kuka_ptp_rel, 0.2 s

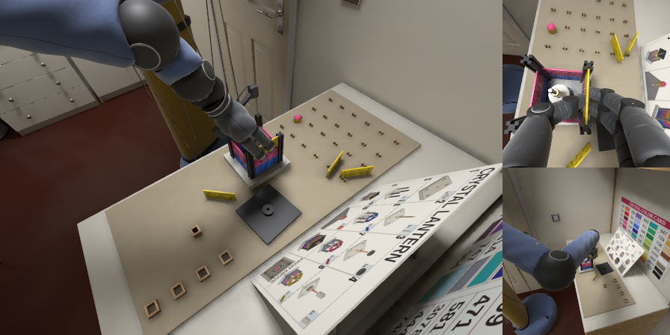R joints 74 69 -95 112 -48 -4 145, 692 -347 1012, 23 39 -89, 94 -33 10, 0, tips 0 -10 176, 15 10 177, -15 9 178. Torso joints 928. Base. Camera 952 -676 1472, -41 45 -79, 80 60 -7

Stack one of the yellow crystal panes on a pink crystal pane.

GRIP(0.2)
SET_thumb({thumb_x 0.0, thumb_y -12.4, thumb_z 5.1})
SET_index({index_x 0.0, index_y 10.6, index_z 4.1})
SET_middle({middle_x 0.0, middle_y 11.1, middle_z 4.5})
